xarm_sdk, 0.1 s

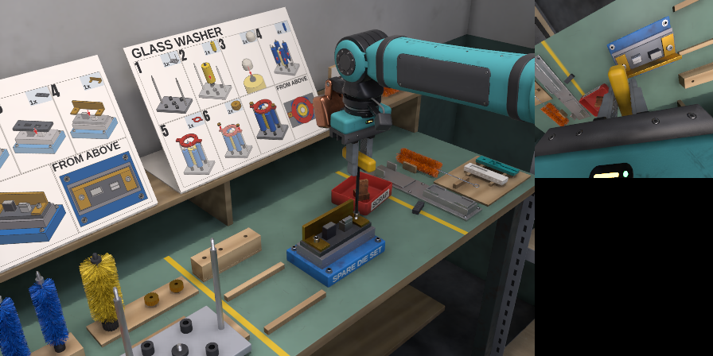R 703 -36 189, 1 0 -100, 12 99 0, 19. Camera 18 713 749, 69 -53 -50, -62 -78 -4
arm.set_servo_cartesian([703.0, -35.5, 189.3, 180.0, 0.3, 173.1])
arm.set_gripper_position(149)

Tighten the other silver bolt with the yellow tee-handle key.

arm.set_servo_cartesian([703.1, -35.9, 188.2, 180.1, -0.2, 141.6])
arm.set_gripper_position(4)
